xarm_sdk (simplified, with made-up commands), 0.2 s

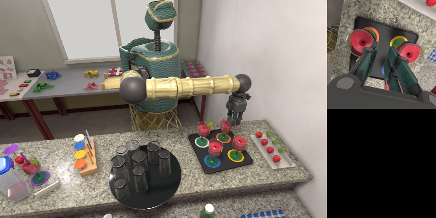R 694 48 1294, 2 7 -100, 92 -39 -1, 24. Base. Camera 1094 -667 1954, -66 44 -61, 57 82 -2
arm.set_servo_cartesian([693.6, 48.3, 1294.1, -179.4, -4.4, 67.2])
arm.set_gripper_position(179)
base.move(0.0, 0.0, 0.0)

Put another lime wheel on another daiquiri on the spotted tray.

arm.set_servo_cartesian([732.5, 81.1, 1282.8, -179.6, -3.7, 66.2])
base.move(0.3, 0.0, 0.0)
